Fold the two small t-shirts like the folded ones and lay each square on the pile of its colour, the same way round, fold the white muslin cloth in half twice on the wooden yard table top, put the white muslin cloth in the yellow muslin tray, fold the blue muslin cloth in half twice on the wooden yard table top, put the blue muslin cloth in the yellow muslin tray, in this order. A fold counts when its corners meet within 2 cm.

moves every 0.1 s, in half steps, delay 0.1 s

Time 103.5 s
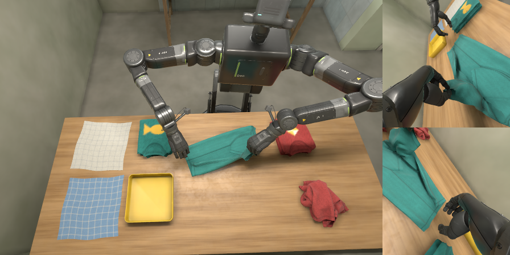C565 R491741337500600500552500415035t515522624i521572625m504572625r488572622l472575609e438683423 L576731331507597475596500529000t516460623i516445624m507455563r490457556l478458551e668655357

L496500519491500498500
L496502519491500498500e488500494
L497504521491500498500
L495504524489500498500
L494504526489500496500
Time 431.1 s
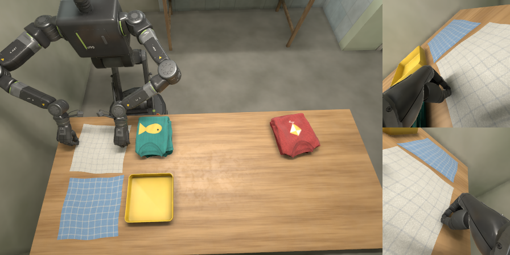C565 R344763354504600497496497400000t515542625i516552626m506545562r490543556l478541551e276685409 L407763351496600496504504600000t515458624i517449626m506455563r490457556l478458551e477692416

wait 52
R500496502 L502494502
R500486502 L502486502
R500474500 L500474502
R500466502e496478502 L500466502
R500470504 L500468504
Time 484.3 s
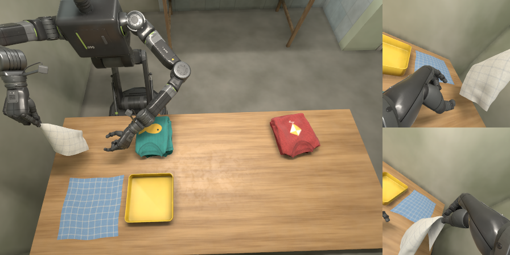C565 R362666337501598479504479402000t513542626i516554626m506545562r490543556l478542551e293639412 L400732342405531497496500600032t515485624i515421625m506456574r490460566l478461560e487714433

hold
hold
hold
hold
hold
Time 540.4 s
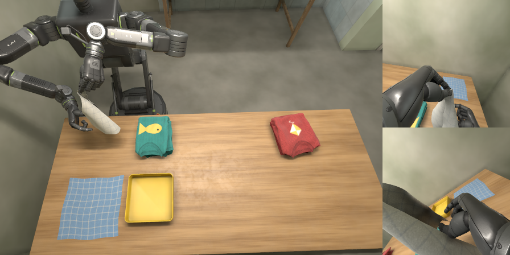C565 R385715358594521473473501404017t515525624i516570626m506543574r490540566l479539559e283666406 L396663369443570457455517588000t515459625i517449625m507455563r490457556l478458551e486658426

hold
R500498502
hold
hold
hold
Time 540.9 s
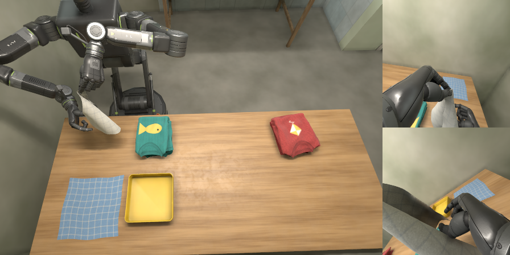C565 R385715358594521473473500404017t515525624i516570626m506543574r490540566l479539559e283666406 L396663369443570457455517588000t515459625i517449625m507455563r490457556l478458551e486658426

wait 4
Rt500501500i500497499
Rt500504500i500494499
Rt500504500
Rt500504500
Rt500504500i500497500
hold
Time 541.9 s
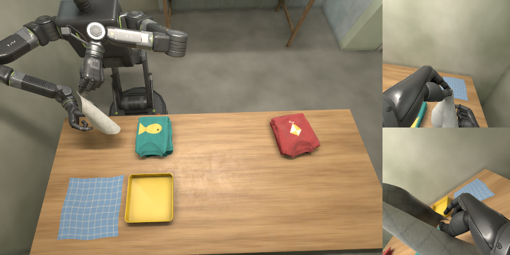C565 R385715358594521473473501404010t515529624i516564625m506543574r490540566l479539559e283666406 L396663369443570457455517588000t515459625i517449625m507455563r490457556l478458551e486658426

Rt500503500i500497500
Rt500503500i500497500
Rt500504500i500497500
Ri500497500
Rt499504500i500497500
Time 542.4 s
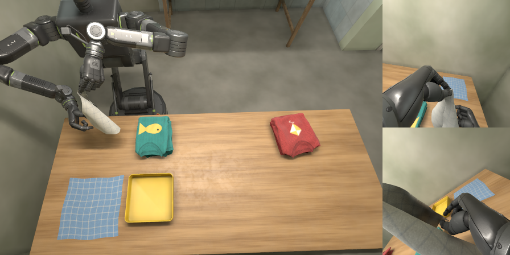C565 R385715358594521473473501404002t516534624i516560625m506543574r490540566l479539559e283666406 L396663369443570457455517588000t515459625i517449625m507455563r490457556l478458551e486658426

Rt499504500i500497500
Ri500497500
Rt500504500i500496500
Rt500504500
Rt500504500i500496500
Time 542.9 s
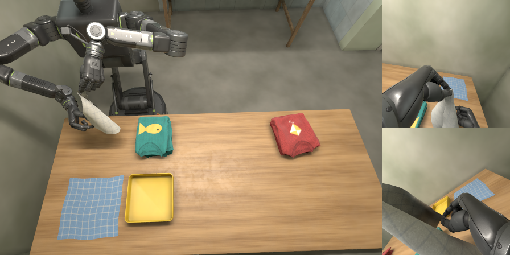C565 R385715358594521473473501404000t515539624i516555625m506543574r490540566l479539559e283666406 L396663369443570457455517588000t515459625i517449625m507455563r490457556l478458551e486658426

Rt500505500i500495500
Rt500506500
Ri501493498
Rt501507498i501494498
Rt502514495i503484495m500500498r500500499l500500499
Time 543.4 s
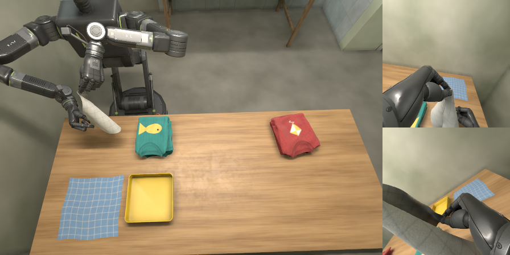C565 R385715358594521473473501404000t514540626i516555626m506543574r490540566l479539559e283666406 L396663369443570457455517588000t515459625i517449625m507455563r490457556l478458551e486658426

Rt503523492i504477491m500500497r500500497l501500497
Rt504527489i505473488m500500497
Rt503528489m500500497r500500497l501501497
Rm500500497r500500497l501500498
Rm500500497l500500498
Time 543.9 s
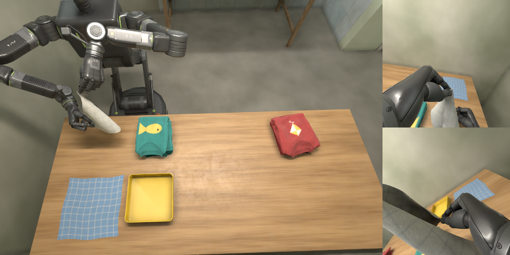C565 R385715358594521473473500404000t514541626i516552626m506543570r490540562l479540556e283666406 L396663369443570457455517588000t515459625i517449625m507455563r490457556l478458551e486658426

Rm500500497r500500497l500500498
Rm500500497l500500498
Rm500500497r500501497l500501498
Rm500500497l500501498
Rm500501498
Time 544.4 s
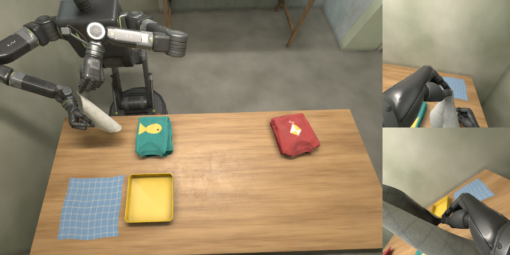C565 R385715358594521473473500404000t514541626i516552626m506543565r491540558l479540553e283666406 L396663369443570457455517588000t515459625i517449625m507455563r490457556l478458551e486658426

Rm500501498r499501499l500501499
Rm500501499r499501499
Rm500501499l500501499
Rr500501499
R494498504500496500500
R484496503502490500500r500502499 L500500502500502500500
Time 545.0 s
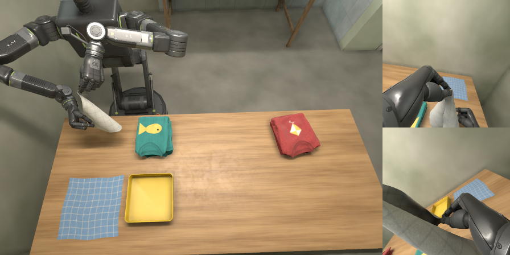C565 R385715358594521473473500404000t514541626i516552626m506545563r490542557l478542551e283666406 L396663369443570457455517588000t515459625i517449625m507455563r490457556l478458551e486658426

R478496502504488500500 L500502504
R476496504504486500500 L500504504500504500500
R477496506504486502500 L502502504
R475494506504486502500 L504504504502504502500
R477494506506484502500 L504504504502504502500
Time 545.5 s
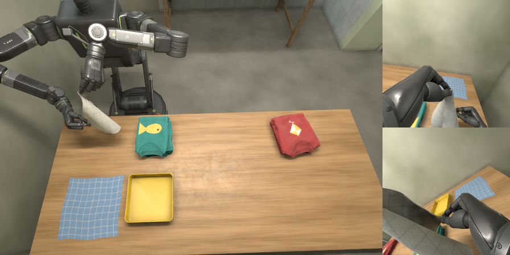C565 R380714359596522484483503401000t514542626i516552626m506545563r490543556l478542551e275666411 L396664370442570458457517589000t515459625i517449625m507455563r490457556l478458551e487659426

R475494506506484504500 L502504502502504500500
R473492506504482504500 L500504502500506500500
R473492508504482504500 L502506504500506500500
R471494508504482506500 L504508504502506500500
R473490510502480506500 L504506504502506502500
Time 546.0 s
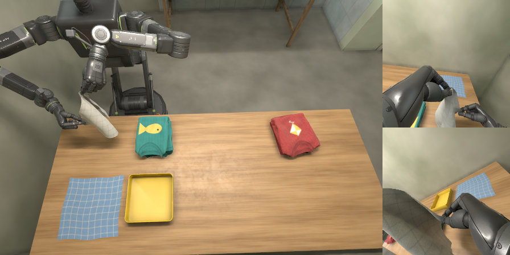C565 R374713361597525500498507400000t513541626i517552626m506545563r490543556l478542551e266668418 L396666370439570462461516591000t515459625i517449625m507455563r490457556l478458551e489661427

R473490510502480506500 L504506504502506502500
R471490510501480508500 L504508504502508500500
R469488512499478510500 L504510502502508500500
R467486514497474512500 L506512502504508500500
R469482516497472512500 L506512504504510500500
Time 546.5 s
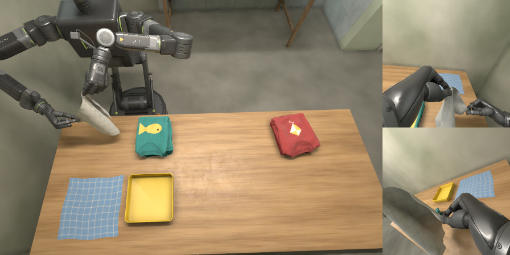C565 R366711364593532518516509402000t512542625i516552626m506545563r490543556l478542551e257680426 L397668371437570467467514593000t515459625i517449625m507455563r490457556l478458551e492664429

R471480518497472512500 L506512504504510500500
R473476518495474514500 L506514504504510498500
R471476518493476516500 L504514504504510498500
R473476518493482518500 L502514506504510498500
R475476516493490518500 L502514506504510498500
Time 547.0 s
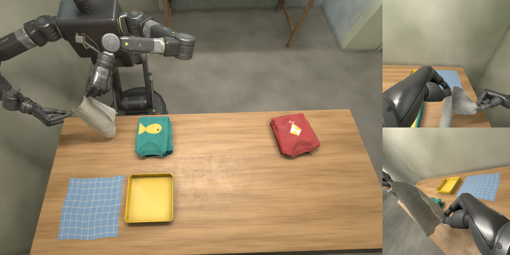C565 R357707368582544537537509407000t512542625i516552626m506545563r490543556l478542551e255683430 L398672371435572476476510596000t515459625i517449625m507455563r490457556l478458551e494667431

R479474515489496519500 L502512506504508496500
R477472514484500521500 L502512506504508496500
R477472512482502521500 L499512508502508496500
R481472513482502521500 L502512506502506496500
R483472511484504521500 L502512506502506498500
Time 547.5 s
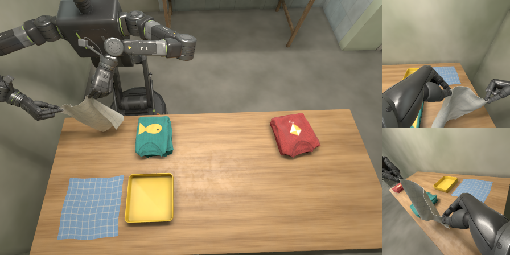C565 R350702372571562534539505408000t511542625i517552626m506545563r490543556l478542551e252677434 L398676373435574484484507598000t515459625i517449625m507455563r490457556l478458551e495669432

R485472511484504521500 L501512508502506498500
R489472509486504521500 L499510508502506496500
R493474510489506519500 L500508506502506496500
R493476508491508519500 L500508506502504498500
R495478508495508518500 L502510506502504498500
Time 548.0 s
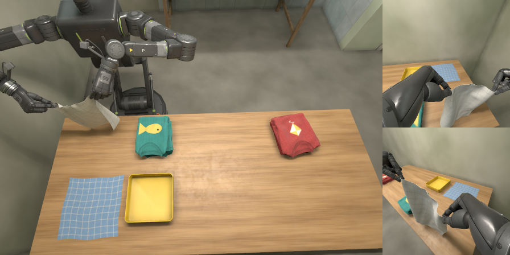C565 R346696373559578522535500406000t511542625i517552626m506545563r490543556l478542551e251671437 L398680374437577489489506599000t515459625i517449626m507455563r490457556l478458551e496670432

R497478508495508516500 L502508506502504498500
R498478506495510514500 L502506506504504498500
R498480506497512514500 L502506506
R498482506497512514500e506472498 L502506506502504498500
R500482506497512512500e506474498 L502506504
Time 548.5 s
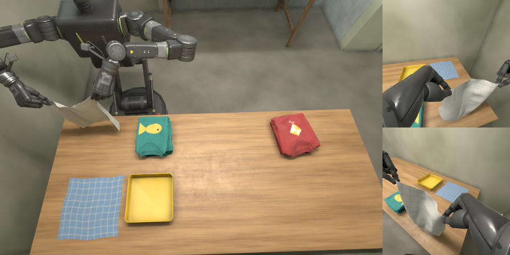C565 R344691374549586513526500403000t511542625i517552626m506545563r490543556l478542551e252667437 L398682375438578493492503600000t515459625i517449626m507455563r490457556l478458551e496671432

R500482504497512510500 L500504504502502500500
R500486504499512510500 L500506506504502498500
R500484504497512510500 L500502504
R500484504497512510500 L500504504502502498500
R500484504499512510500 L500504506502504500500
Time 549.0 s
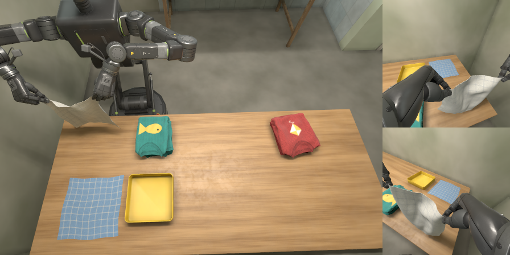C565 R344687375541591506515500401000t511542625i517552626m506545563r490543556l478542551e253661436 L398684376438579496495501600000t515459625i517449626m507455563r490457556l478458551e496672432

R502488502500508506500
R502494502
hold
hold
hold
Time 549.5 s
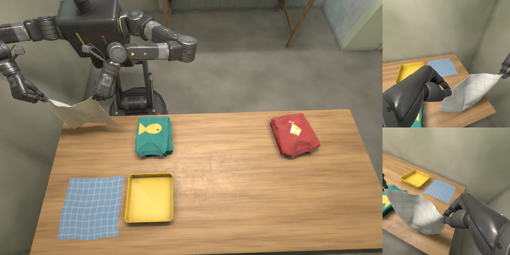C565 R343685375538593503509500400000t511542625i517552626m506545563r490543556l478542551e255659435 L398685377438579498496500600000t515459625i517449626m507455563r490457556l478458551e496672432

hold
hold
hold
hold
hold
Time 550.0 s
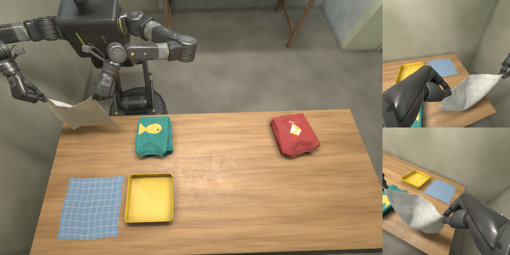C565 R343685375538593503509500400000t511542625i517552626m506545563r490543556l478542551e255659435 L398685377438579498496500600000t515459625i517449626m507455563r490457556l478458551e496672432

hold
hold
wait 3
R501498490500502500500 L503498490500500498500e496490498
R500498478 L504500478
R498500472500502500500 L502498472500500498500
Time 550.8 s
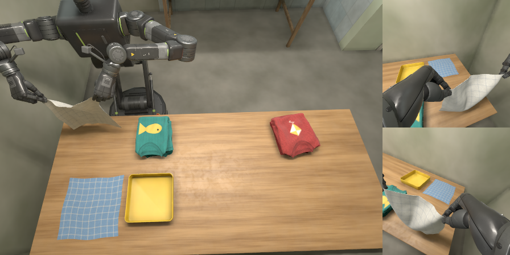C565 R343685373538593503508500400000t511542625i517552626m506545563r490543556l478542551e255659434 L398685375439579498496500600000t515459625i517449626m507455563r490457556l478458551e496671432

R498500470500504502500 L502500470500500498500
R498500470 L502500470
R498500472500502500500 L504500472500500498500
R498500472500502500500 L504500472498500496500
R498500472 L502500470
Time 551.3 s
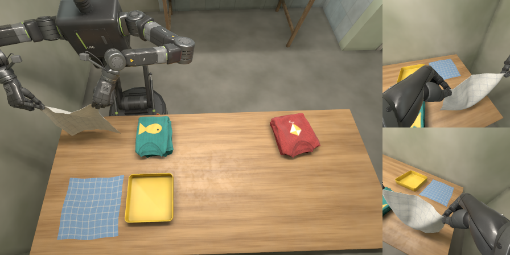C565 R343686365537593503506501400000t511542625i517552626m506545563r490543556l478542551e258659431 L399686367441580498497500600000t515459625i517449626m507455563r490457556l478458551e494671429

R498500470498504500500 L502502468500498498500
R500502468 L504502470500498498500
R500502468 L502502470
R500502468500502500500e513494487 L502502466
R500502466 L503502464
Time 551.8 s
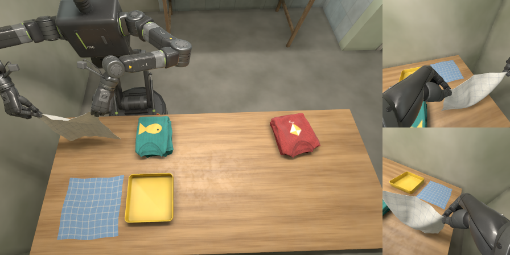C565 R342687356537593502505500400000t511542625i517552626m506545563r490543556l478542551e260659427 L399687358442582498496500600000t515459625i517449626m507455563r490457556l478458551e490672426

R501502464 L505504464500500498500
R501506462 L503504462
R503506458 L501506458e479498482
R503508452 L503508452e479500482
R504510448 L504510450e475502480
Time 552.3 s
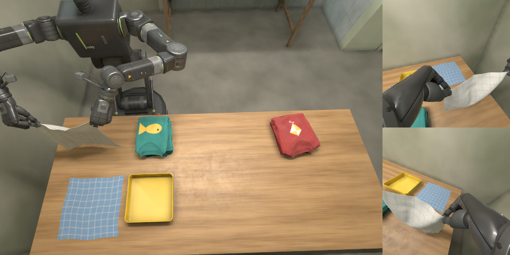C565 R342689345537593502504500400000t511542625i517552626m506545563r490543556l478542551e265659422 L400688347443582498496500600000t515459625i517449626m507455563r490457556l478458551e486673421

R504512448 L504514450
R503512452 L504512450
R501518460 L503518458
R502520468 L502518468
R501524486496500500500 L501522488496500502500
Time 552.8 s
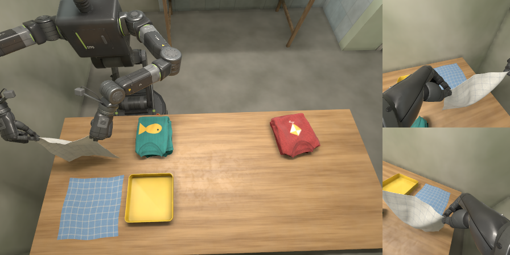C565 R343693332537593502504500400000t511542625i517552626m506545563r490543556l478542551e271660415 L400693334443582498496500600000t515459625i517449626m507455563r490457556l478458551e479674417

R500528504492500499500 L502530506492500501500
R498536522486502499500 L500536522486498499500
R500538534484502499500 L500538532484498499500
R499536542486500499500e468514526 L499536540486500499500t503475490
R499532542490500499500e472510524 L499534542490502499500e528518522
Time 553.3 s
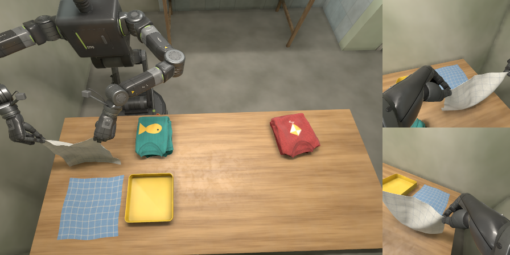C565 R343702334538592493503491400000t511542625i517552626m506545563r490543556l478542551e267665417 L400702336443582490496510599000t515459625i517449625m507455563r490457556l478458551e483680419

R501528544492500499500 L499530544492502499500e528514524
R499524544492500499500 L499524544492500501500
R499526546494500500500 L499526546494500502500
R499526546494500500500 L497526546494500500500
R499524544494500500500 L499524544494500500500
